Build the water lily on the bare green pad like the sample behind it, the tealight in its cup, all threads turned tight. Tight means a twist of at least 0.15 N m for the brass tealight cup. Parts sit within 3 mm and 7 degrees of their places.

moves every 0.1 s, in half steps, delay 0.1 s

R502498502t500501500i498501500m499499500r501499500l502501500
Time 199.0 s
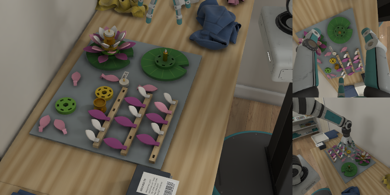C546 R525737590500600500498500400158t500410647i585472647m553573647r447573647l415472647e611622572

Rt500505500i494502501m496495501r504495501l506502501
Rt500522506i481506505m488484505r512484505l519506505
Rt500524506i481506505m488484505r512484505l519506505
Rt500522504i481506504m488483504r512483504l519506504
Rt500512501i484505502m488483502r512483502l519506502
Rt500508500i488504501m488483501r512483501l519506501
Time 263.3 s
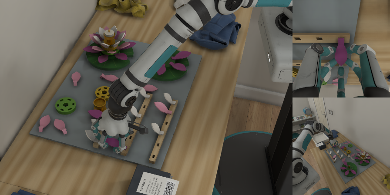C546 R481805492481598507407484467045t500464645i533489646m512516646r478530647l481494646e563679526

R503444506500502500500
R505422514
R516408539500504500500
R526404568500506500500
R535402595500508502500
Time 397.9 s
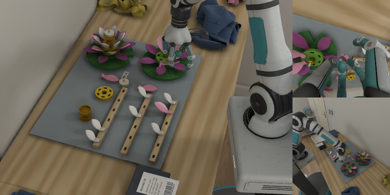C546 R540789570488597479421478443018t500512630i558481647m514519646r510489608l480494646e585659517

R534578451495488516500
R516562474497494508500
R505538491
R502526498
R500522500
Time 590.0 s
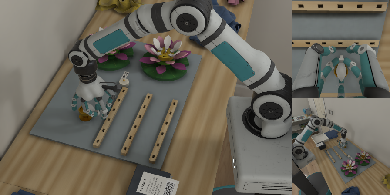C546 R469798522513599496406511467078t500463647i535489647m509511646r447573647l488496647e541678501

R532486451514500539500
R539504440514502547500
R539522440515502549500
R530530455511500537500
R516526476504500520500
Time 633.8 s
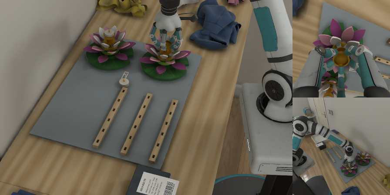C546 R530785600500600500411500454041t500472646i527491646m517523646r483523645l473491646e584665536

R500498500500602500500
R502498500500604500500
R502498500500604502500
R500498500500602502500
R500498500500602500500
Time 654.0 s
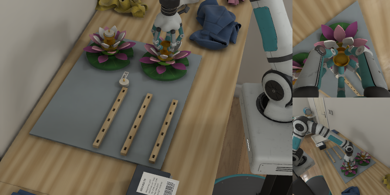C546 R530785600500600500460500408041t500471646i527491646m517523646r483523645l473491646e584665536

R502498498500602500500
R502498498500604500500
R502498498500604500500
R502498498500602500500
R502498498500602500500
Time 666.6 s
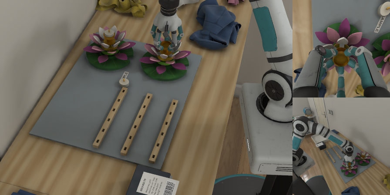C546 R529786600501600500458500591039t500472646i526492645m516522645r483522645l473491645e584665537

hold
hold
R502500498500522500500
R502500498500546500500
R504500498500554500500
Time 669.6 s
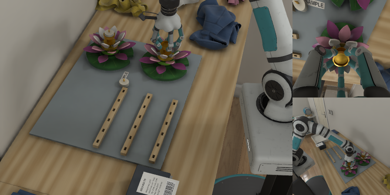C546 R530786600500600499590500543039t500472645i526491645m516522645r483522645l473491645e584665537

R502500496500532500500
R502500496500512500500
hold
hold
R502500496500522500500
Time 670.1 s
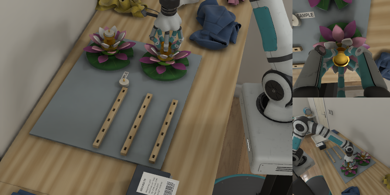C546 R530786600500600500597500525039t500472645i526491645m516522645r483522645l473491645e584665537

R502500496500546500500
R502500496500554500500
R500498498500552500500
R500498498500532500500
R500500496500512500500
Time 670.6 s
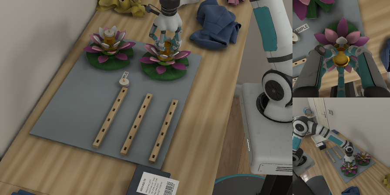C546 R530786600500600500599500489039t500472645i526491645m516522645r483522645l473491645e584665537

hold
hold
R500498498500522500500
R500498498500546500500
R500500498500556500500t499520490m483480486r513478487
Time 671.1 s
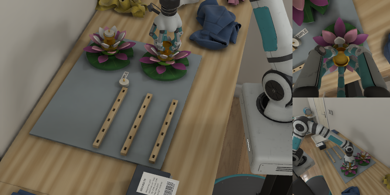C546 R530786600500600500597500477039t500472645i526491645m516521645r484523645l473491645e584665537

R502498498500552500500t499520490i476512486m480482486
R502498498500532500500i477515486r508474487
R502498498500514500500i479518486m476486486r504472486l528500485
Ri480520486m474487486r502470486l529497485
hold
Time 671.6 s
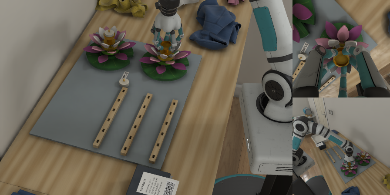C546 R530786600500600500584500446040t500472645i523486645m521518645r490526645l473495645e584665537

Rt500515493i483513490m482487490r505476489l523501489
Rt500505498i494505497m493496497r502492497l508500497
Rt500499500i500500501m500501500r501501500l500501500
R502488498i501500500l499500500
R502478498m499501500r499500500
R498466496500498500500
R491462491500490502500m499500500r499500500
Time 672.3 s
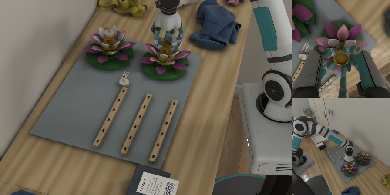C546 R530783600500600499584499446043t500471646i525485645m522519645r490528645l471495645e585664535

R474476476500468502500t500499501i503503501m499504501r496499501l500498501
R452492462500442500500t500498501i505504501m498505501r494499501l499497501
R429500446500416500500i505504501m498505501r494499501l499497501
R414506436500400500500m498504501r495499501l499497501
R409526430500394500500t500499501i502501501l499498501
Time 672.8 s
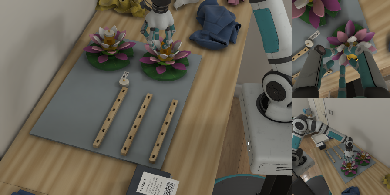C546 R516779590500600500600500495046t500469646i529489646m520524646r484526646l471492646e579664531

R409548430500394500500t500499500
R413566432500398502500m500501500
R420574439500406502500i500501500
R442558455498430502500
R465536471498456502500
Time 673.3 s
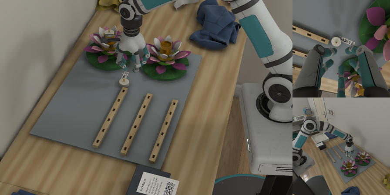C546 R493795573501600500563499578048t500468646i530490647m519526647r481526647l470490647e563675530

R487514487500478502500
R498504496
hold
R502498500
hold
hold
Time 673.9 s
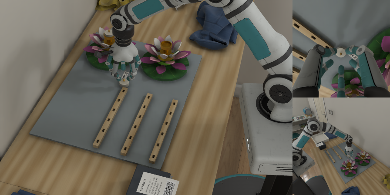C546 R489798570500600500551500586048t500468646i530490647m519526647r481526647l470490647e561676530

hold
R502498502
hold
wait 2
R502514498
R504530496
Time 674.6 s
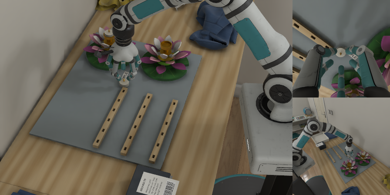C546 R489799570500600500551500586048t500468646i530490647m519526647r481526647l470490647e561676530

R504534498
R502528500
R502522500
R502516500
R502510500
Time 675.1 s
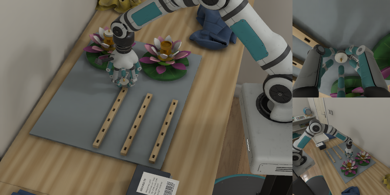C546 R490807570500600500551500586048t500468646i530490647m519526647r481526647l470490647e558680531

R500506500
hold
R502498498
hold
hold
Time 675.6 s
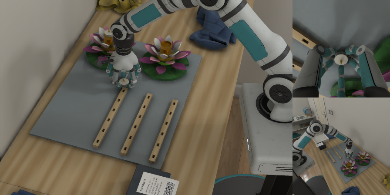C546 R489808570500600500551500586048t500468646i530490647m519526647r481526647l470490647e558680531

Rt500501500i498501500m498498500r501499500l502501500
Rt500504500i495502500m496496500r503496500l505502500
hold
Rt500504500i495502500m497495500r503496500l505502500
Rt500504500i496501500r502497500
Rt500503499i495501498m497495498r503496498l505501498
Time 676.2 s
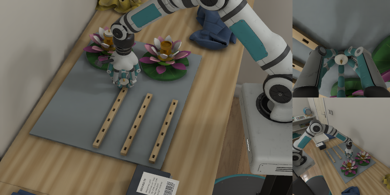C546 R489808570500600500551500586037t500473646i525492647m515521647r485521647l475492647e558680531

Rt500506497i490503495m494491495r506492495l510503495
Rt500509495i485505492m491487492r509488492l515505492
R502496500r508489494
R502486500m491489493
R504470502t500508497
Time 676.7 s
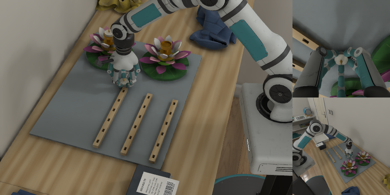C546 R489807570500600500551500586032t500476645i523492646m514519646r486519645l477493646e558680531

R515444511
R530422523
R558410543
R582408559
R595412570
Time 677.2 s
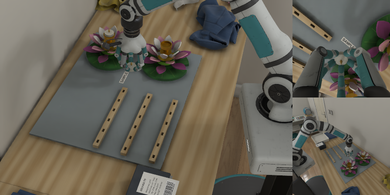C546 R501787579500600500551500586032t500476645i523492646m514519646r486519645l477493646e572668530

R601426575
R601452575
R595476570
R575496555
R552506539
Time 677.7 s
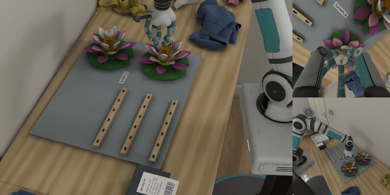C546 R526776598500600500551501586032t500476645i523492646m514519646r486519645l477493646e586662532

R528512520
R511514505
hold
hold
R500498498
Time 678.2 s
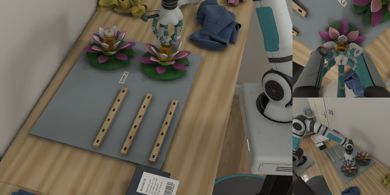C546 R530778600500600500551500586032t500476645i523492646m514519646r486519645l477493646e586663534

hold
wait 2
R502504498
R502510498
R500512498
R500508500
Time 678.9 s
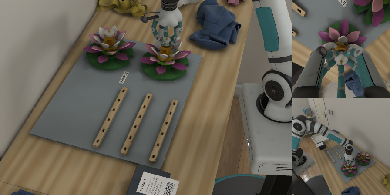C546 R530780600500600500551500586032t500476645i523492646m514519646r486519645l477493646e586663535

R502508500
R502508500
R502504498
R502500498
hold
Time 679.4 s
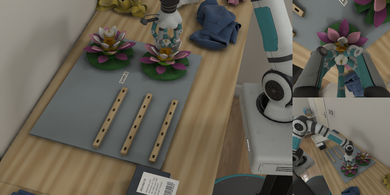C546 R530782600500600500551500586032t500476645i523493646m514519646r486519645l477493646e585664535

hold
Rt500504498i493502497m496494497r503494497l507502497
Rt500500499i499500500m500499500r500499500l501500500
Rt500499500i501500500m500501500r500501500l499500500
Rm500501500r500501500
Rt500499500i501500499m500501499l499500499
Rt500499500m501501500r499501500
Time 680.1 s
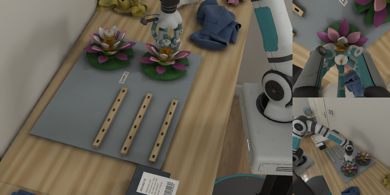C546 R530782600500600500551500586036t500474646i524492646m515521646r485521646l475492646e585664535

Rt500495500i505498500m503504500r497504500l495498500
Rt500491500i509497500m506508500r493509500l491497500
Rt500490501i510497501m506509500r493509500l490496501
hold
Rr498503501
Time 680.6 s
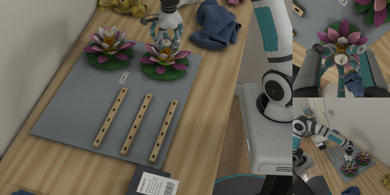C546 R530782600500600500551500586055t500465646i533489646m520528646r479529646l467489646e585664535

Rt500498500i502499500
R502492500t500499500l499500500
R502480500
R504458498
R507434493
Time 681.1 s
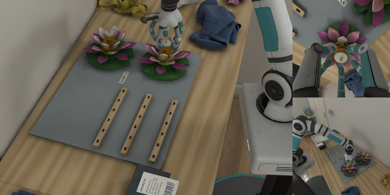C546 R530778600500600500551500586060t500462646i536488646m522531646r478531647l464488646e586663534

R520418480
R541414460
R561426440
R575448425
R574472427
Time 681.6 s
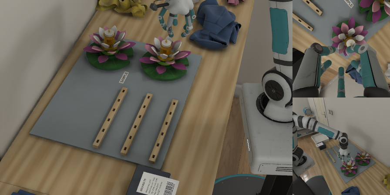C546 R542759588500600500551500586060t500462646i536488646m522531646r478531647l464488646e601653517

R555490445
R533500467
hold
R504500498
hold
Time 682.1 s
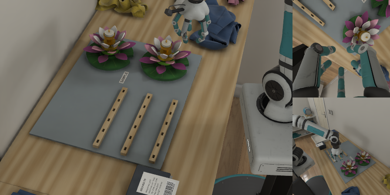C546 R550757580500600500551500586060t500462646i536488646m522531646r478531647l464488646e608651509

hold
hold
hold
hold
R500500500
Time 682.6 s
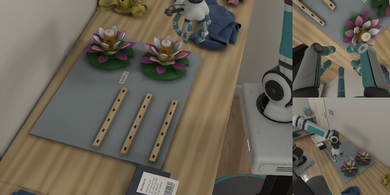C546 R550757580500600500551500586060t500462646i536488646m522531646r478531647l464488646e608651509

hold
R500500500
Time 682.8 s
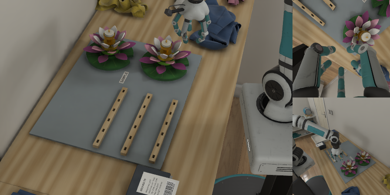C546 R550757580500600500551500586060t500462646i536488646m522531646r478531647l464488646e608651509

hold
hold
hold
hold
hold
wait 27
done
